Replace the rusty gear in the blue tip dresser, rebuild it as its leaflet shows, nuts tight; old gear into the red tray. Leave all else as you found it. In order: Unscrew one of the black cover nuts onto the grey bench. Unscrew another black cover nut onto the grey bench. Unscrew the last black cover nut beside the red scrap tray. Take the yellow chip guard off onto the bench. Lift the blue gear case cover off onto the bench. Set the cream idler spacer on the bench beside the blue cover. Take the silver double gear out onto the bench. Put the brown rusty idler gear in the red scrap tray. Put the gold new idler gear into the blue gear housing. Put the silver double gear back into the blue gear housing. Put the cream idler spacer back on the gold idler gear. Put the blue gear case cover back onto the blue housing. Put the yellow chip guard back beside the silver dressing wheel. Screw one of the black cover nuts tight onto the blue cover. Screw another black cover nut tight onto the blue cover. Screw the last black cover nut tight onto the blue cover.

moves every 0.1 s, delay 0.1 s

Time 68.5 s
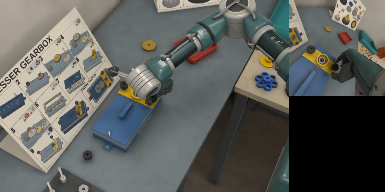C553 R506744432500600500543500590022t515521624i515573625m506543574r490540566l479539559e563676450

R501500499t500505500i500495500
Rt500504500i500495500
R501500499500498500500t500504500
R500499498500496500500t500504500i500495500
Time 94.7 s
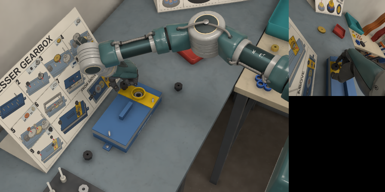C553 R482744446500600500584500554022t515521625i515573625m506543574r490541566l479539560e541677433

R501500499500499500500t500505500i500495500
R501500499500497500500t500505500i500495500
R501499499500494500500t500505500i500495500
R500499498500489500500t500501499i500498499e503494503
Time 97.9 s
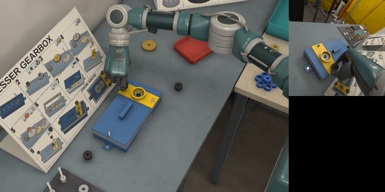C553 R482744446499600500492500400011t518529625i515565625m507545563r490543556l478542551e557687445

Rt499508498i501493498
R501498497500502500500t501500500i500501500
R501498497500509500500t501499500
R501499498499517500500t501499500i500502500
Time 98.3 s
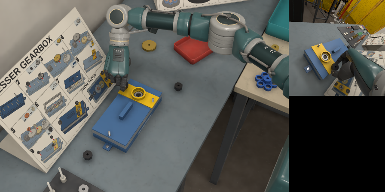C553 R482744446500600500490500400013t517527625i515565625m507545563r490543556l478542551e557687445

R501500498500531499500t500499500i500503500
R501500499500546499500t501498499i500504500e546501522
R501499499500551500500t500495499i500505500m500499505r500500503l500499501
R501499498500549501500t499495499m500500506r500498506l501498505e541491516
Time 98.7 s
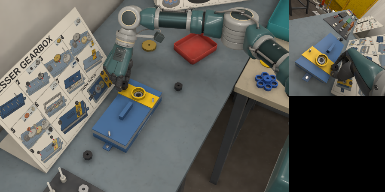C553 R482744446501600501449501414018t517524625i515569625m507545563r490543556l478542551e570688452

R500500498500545501500t498497500m500500506r500499504l500499504
R500499498500540501500i500501500m499500506r500498505l500499503e522483508
R500499499500536500500t499501500r500498504l501498503
R500499499500534500500m500499503l501498503
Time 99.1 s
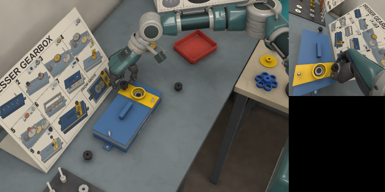C553 R482744445500600500407500464023t516520624i515572625m507544570r490541562l478540555e584683457

R500500499500534500500m500500502r500500502e501489501
R501500499500535500500l500500501
R500499499500536501500r500500501l500501501
R500499499501538501500
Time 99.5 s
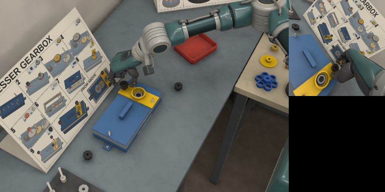C553 R482744445501600500401501513022t515520624i515573625m506543574r490540565l479538558e586678458

R500499499501545500500l500501501
R500499498500552500500l500500501e467504490
R500500498500557500500
R500500499500558499500e454505481
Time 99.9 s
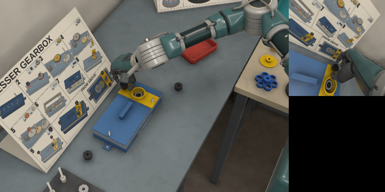C553 R482744445500600499429500570023t515520624i515573625m506544574r490540566l479539559e578679456

R501500498500559499500
R501499498500559499500e453509473
R502501497500559498500e455507470
R502501497499558498500e457492469
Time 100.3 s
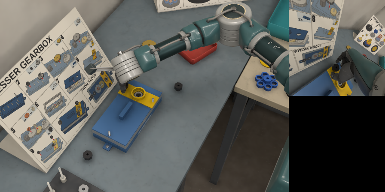C553 R482744446499600500507500600023t515520624i515573625m506544574r490540566l479539559e559682447

R502501496499558498500e457479466
R501498498500555499500e464482467
R500497498500535500500
R501498498500513500500
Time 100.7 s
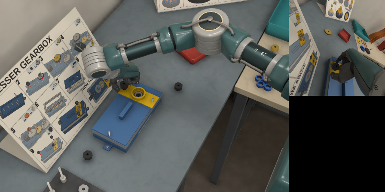C553 R482744446500600500579500561023t515521624i515573625m506544574r490540566l479539559e542677434

hold
R501499498
Rt500502500i500498500
Rt500504500i500496500
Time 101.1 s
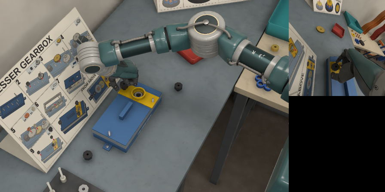C553 R482744446500600500585500552023t515521624i515573625m506544574r490540566l479539559e541677432

Rt500504500
Rt500504500i500496500
R501499499500499500500t500504500i500496500
R501499499500497500500i500496500
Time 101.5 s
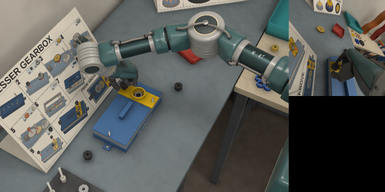C553 R482744446500600500585500552017t515525624i515569625m506544574r490540566l479539559e540677432

R501499499500494500500t500503500i500501500
R500499498500488500500t500504500
R500499498500480500500e506491507
R500499499500465500500t500504499i501493499
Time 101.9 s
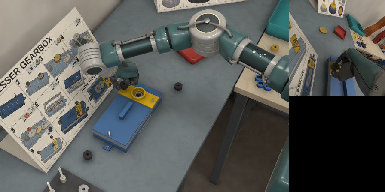C553 R482744446500600500580500560013t516528624i515569625m506544574r490540566l479539559e542676434

R501499500500450501500t500509497i501486497m500500497r500500497l500501498
R501499500501443501500t500515495i502481495l501500497e533484527
R500499499501442501500m500500497r500500497l501501497
R499499499500442500500t501517495m500500497r500500497l501501498e540487525
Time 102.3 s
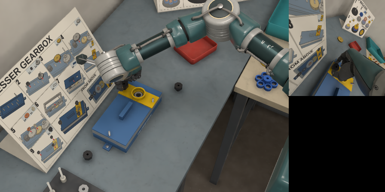C553 R482744446500600500526500597011t516529624i515566625m506544572r490540564l479539558e552670443

R500499499500441500500m500500497r500500497l500500498
R500499500500441500500m500500497r500500497l500500498e546493522
R499499500500443501500m500500497r500500497l500500498
R499498500500450501500
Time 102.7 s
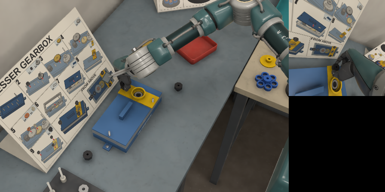C553 R482744445501600500442501582011t516529624i515566625m506544568r490540560l479540555e570665453

R499499500500456501500t501516495m500500497r500501498l500501498e523494507
R499499499500461500500t501517495m500500497l500501498
R499499499500466500500
R499499500499469501500t501518495i502486496m500501498r499501499l500501499
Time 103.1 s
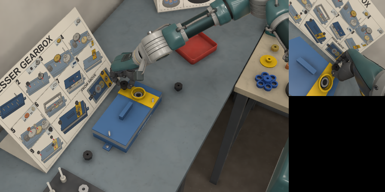C553 R482744445501600501404501527011t516528624i515565625m506544565r491540558l479541552e580663456

R499499499499471501500t501517495l500501499
R499499499499471501500e507528504
R499498499499469501500r500501499
R499498499499466500500
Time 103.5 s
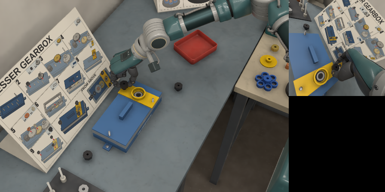C553 R482744445500600501401500483012t516528624i515565625m506545563r490541557l478542551e583669457

R499498499500464500500e489546495
R499498499499459500500e479548490
R501499499499450500500
R500499498499457500500
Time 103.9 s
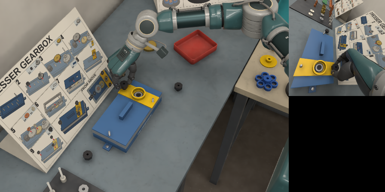C553 R482744446500600501424501435012t517528624i515565625m506545563r490542556l478542551e579685456

R499498497498478500500t498518495r500501499
R500498497t497517495
hold
R500499498500500500500
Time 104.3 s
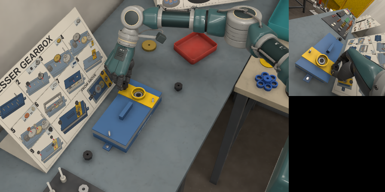C553 R482744446500600500454500411011t517528624i515565625m506545563r490543556l478542551e569688452

hold
hold
R499499498500502499500t499509498i501493498
R499499498500505499500t500499500i500499500
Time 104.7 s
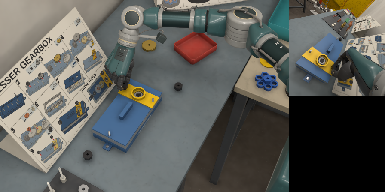C553 R482744446499600500454500411011t516528624i515565625m506545563r490543556l478542551e569688452

R499498498499512500500i500501500
R500499498499521500500t500499500i500502500
R501500498500533499500t499499500i500503500e526494511
R501500498500542499500t500499500i500504500
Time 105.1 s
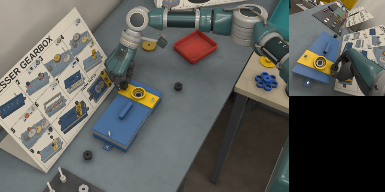C553 R482744446500600500435500424015t516525625i515567625m506545563r490543556l478542551e574688454

R501498498500543500500t500495499i500505500m500499504r500499504l500499503e527482510
R500499498500539500500t499494499m500499506r500499503
R499499499500535500500t499496500m500500506r500498507l501498506
R500500499500534500500t499499500m500500506r500499504l500499503e506485502
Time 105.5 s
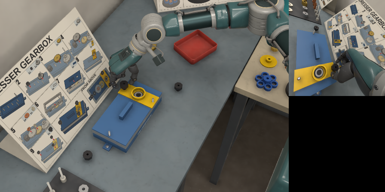C553 R482744445501600500404501474022t516520624i515572625m506544567r490542559l478541554e584681458

R501500499500534500500i500501500m500500506l500500503
R501499499501535500500m500500502r500500502l500500502
R500499499501537500500m500500502
R499498499500542501500r500500502
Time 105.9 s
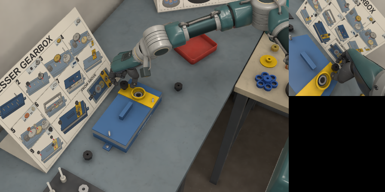C553 R482744445501600500403501523023t515520624i515573625m506544572r490541563l478540558e585676458

R499499499500546501500m500500502r500500502l500500501e475503493
R500500499500550500500
R500500498500554499500
R501500498500555499500l501499501e455506481
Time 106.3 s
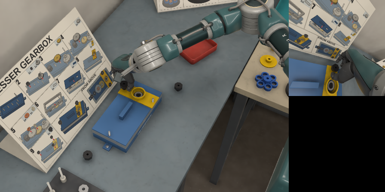C553 R482744446499600499440500580023t515520624i515573625m506544574r490541565l478540559e576677456

R501500498501555499500
R501500498501555499500
R502500497499555498500e460510473
R502501497499555498500e461499471
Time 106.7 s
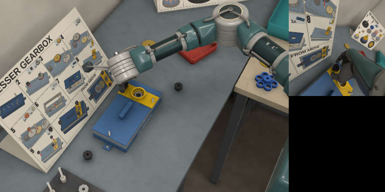C553 R482744446499600500516500599023t515520624i515573625m506544574r490541566l479539560e559681447

R502501497499551498500e463489471
R501499497500532499500
R501497498500512500500
hold
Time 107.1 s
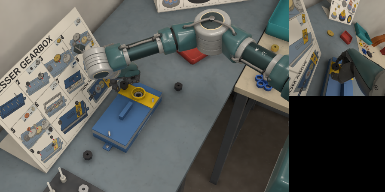C553 R482744445500600500568500573023t515520624i515573625m506544574r490541566l479539560e545679437

hold
Rt500502500i500498500e498496498
Rt500504500i500496500
R500499498501499500500e498494498
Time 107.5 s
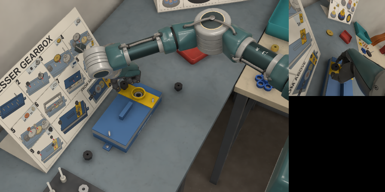C553 R482744446500600500568500573022t515521624i515572625m506544574r490541566l479539560e545678437

Rt500504500i500496500e498495498
R500499499500497500500t500503500i500496500
R500499499500494500500t500503500i500496500
R500499499500489500500t500503500i500496500
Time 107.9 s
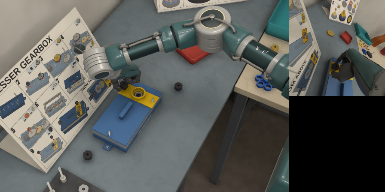C553 R482744446500600500566500575015t515526624i515568625m506544574r490541566l479539560e545676437

R500499499500481500500t500503500i500501500
R500499499500466500500t500503500
R500499499500453500500t499501500e527485521
R501499499500447501500t500504499i501492499m500500499l500500499
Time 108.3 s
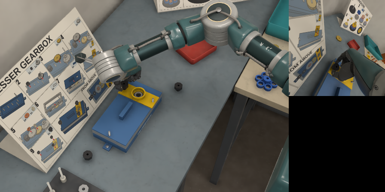C553 R482744446500600500532500595013t516528624i515569625m506544574r490541566l479539560e550674441

R502499499500446501500t500511497i502485497m500500497r500500497l500500498
R501499500500446500500t500516495i502482495l501500497
R500499500501445500500t500516495m500500497r500500497
R500498499501445501500t500517495m500500497r500500497l501501497e543497518
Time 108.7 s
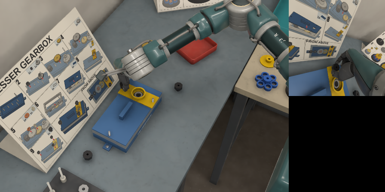C553 R482744445501600500455501589011t516528624i515565625m507544572r490540563l479539557e565670451

R500498500500447501500m500500497
R500499500499454501500m500500497r500500497l500500498
R500499500499461501500m500500497r500500497l500500498
R500499500500464500500e512498503
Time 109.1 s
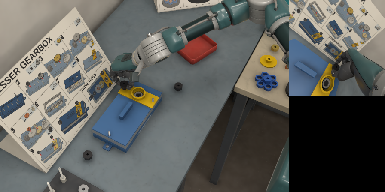C553 R482744445501600500407501536011t517528624i515565625m507544568r491540560l479540554e581669457

R500499500500466500500m500500497r500501497l500501498
R500499500499469501500
R499499500499470501500t499517495m500500497l500501498
R499498500500468501500m500501498r499501499
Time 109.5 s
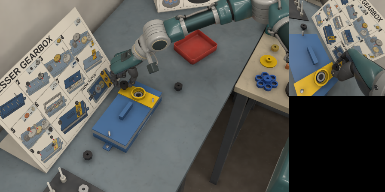C553 R482744445500600500401500489011t517528624i515565625m507544565r491541557l479541552e584670458

R499498500500465500500e495539497
R499498500499462500500e488544494
R500498500498470501500
R499498499499485501500
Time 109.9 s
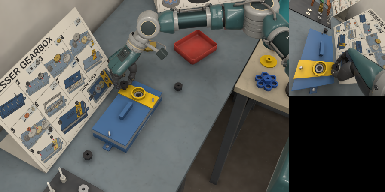C553 R482744445500600501419501441011t517528624i515564625m507545563r490542556l478541551e581683457

hold
hold
R500499499500500500500
hold
R500499499
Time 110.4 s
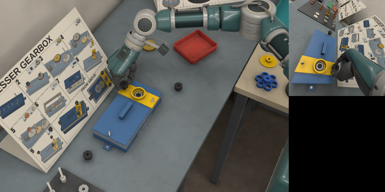C553 R482744445500600501424500435011t517528624i515564625m507545563r490542556l478541551e579685456

Rt497517495r500501499l500501500
R500499499500500500500
hold
R500499499
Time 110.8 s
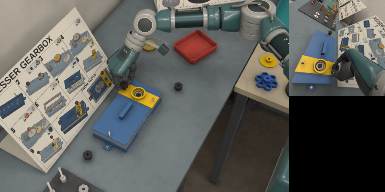C553 R483744445500600501424500435011t516528624i515564625m507545563r490542556l478542551e579685456

hold
hold
R499499499500502500500t499508498i501493498
R498498499499504500500t500499500i500501500
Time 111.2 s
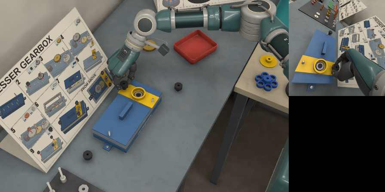C553 R483744445500600501424500435011t516528624i515565625m507545563r490543556l478542551e579685456

R498498500499509500500
R498499500499517500500t500499500i500502500
R500499499499525500500t500499500i500502500
R501499498500531500500t500498500i500503500
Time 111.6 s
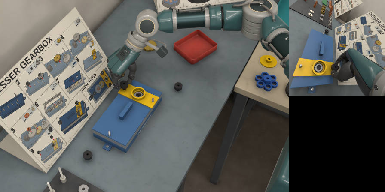C553 R482744446500600500416500446015t516525624i515566625m507545563r490543556l478542551e582684457

R500499498500534500500t500495500i500505500m500499505r500498503l500500502e511484504
R500499498500535500500t499495499i500505500m500498507r500498506l501498505e505488502
R500499499500535500500t499497500m500498508r500499504l500499503
R500500499500536500500m499500506r500501505l501498505
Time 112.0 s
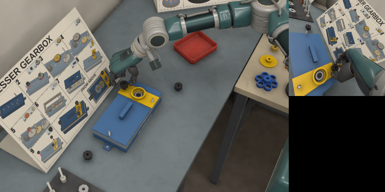C553 R482744445500600500400500490021t516521624i515571625m507544567r490541559l478541553e586679458

R500501499500539500500r500500505
R500499499500542500500t500501500m500501502r500499505l501499504
R500499499501545500500m500500502l500500502
R500499499501548500500
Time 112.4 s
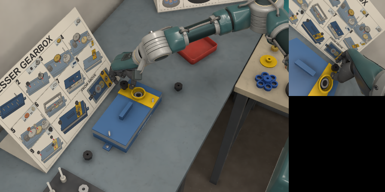C553 R482744445500600499411500545023t515520624i515573625m506543573r490541565l479539558e583679457

R500499499500550500500e463504487
R501500498500551499500
R501500498500551499500
R501500498500551499500
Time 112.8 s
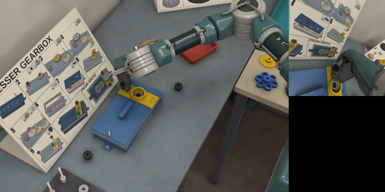C553 R482744446499600500462500593022t515521624i515573625m506543574r490540566l479539559e569681452

R502499498500540499500e469507481
R502500497500520498500
hold
hold
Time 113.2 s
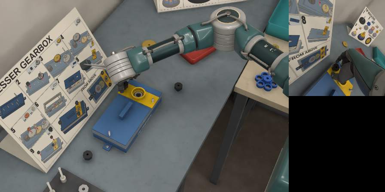C553 R482744446499600500516500599022t515521624i515573625m506543574r490540566l479539559e557684446

hold
Rt500505500i500496500
hold
Ri500496500
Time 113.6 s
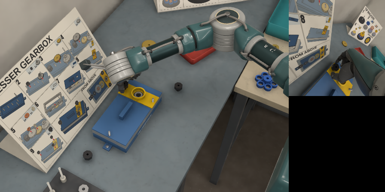C553 R482744446500600500516500599021t515522624i515572625m506543574r490540566l479539559e557684445

R501499499500499500500t500504500i500496500
R501499499500497500500t500504500i500496500
R500499499500494500500i500496500
R500500499500489500500t500499500i500496500
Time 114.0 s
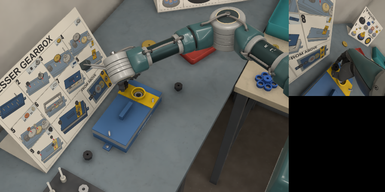C553 R482744446500600500514500599013t516527624i515567625m506543574r490540566l479539559e557684446

R500500499500481501500t500501500i500499500
R501499499500468501500t500508498i501494498m500500499r500500499e525494515
R501499499500456500500t501515496i502487496m500500497r500500497l500500497
R500499499500451500500t500518495i502483495l501500497e537491518
